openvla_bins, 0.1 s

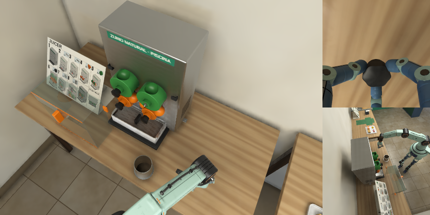R 172 329 985, 9 45 89, 65 -70 29, 33, tips 0 -24 146, 21 12 146, -23 13 146. Base. Camera 1095, 2 -53 -84

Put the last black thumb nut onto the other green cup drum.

128 128 128 128 128 128 32 128 128 128 128 128 128 128 128 128 128 128 128
